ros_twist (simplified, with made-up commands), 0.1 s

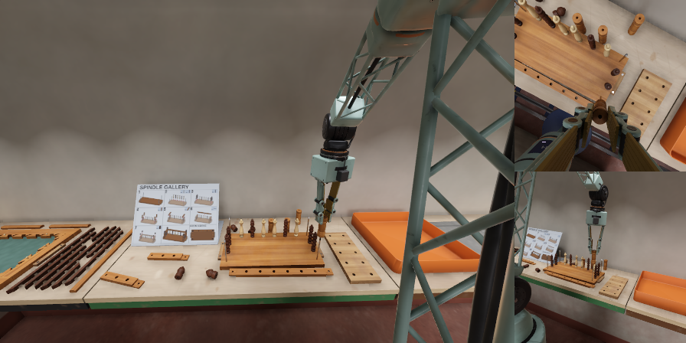R 505 -269 1089, 0 1 -100, 1 -100 -1, 27. Base. Head -21 20. Camera 67 177 1482, 88 -34 -34, -36 -93 0

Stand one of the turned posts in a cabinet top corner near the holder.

twist: {linear: {x: 0.000, y: 0.000, z: -0.045}, angular: {x: 0.00, y: 0.00, z: 0.00}}
gripper: {position: 0.000}
cmd_vel: {linear: {x: 0.000, y: 0.000}, angular: {z: 0.00}}
head: {pan: 0.00, tilt: 0.00}
